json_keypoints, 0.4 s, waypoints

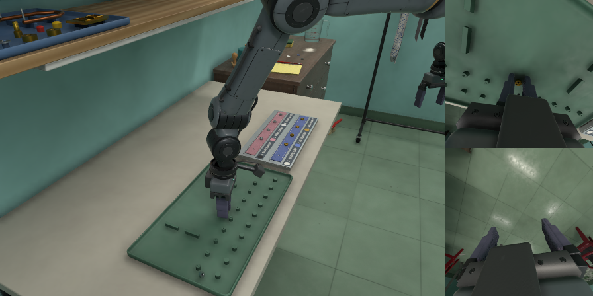R 527 -268 76, 0 0 -100, 0 -100 0, 94. L 158 680 19, 0 0 -100, 90 -44 0, 21. Base. Camera -502 835 627, 83 -19 -52, -23 -97 -1
{"right": {"points": [526.8, -268.2, 195.9, 526.8, -211.2, 75.9, 526.8, -325.2, 75.9]}, "left": {"points": [157.5, 680.8, 138.9, 176.1, 671.2, 19.0, 139.2, 689.4, 18.8]}, "base": [0.0, 0.0, 0.000]}

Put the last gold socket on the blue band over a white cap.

{"right": {"points": [527.2, -268.7, 196.3, 527.2, -211.7, 76.3, 527.2, -325.7, 76.3]}, "left": {"points": [157.4, 679.4, 138.9, 171.0, 673.6, 18.9, 144.7, 686.3, 18.8]}, "base": [0.0, -0.2, 0.000]}
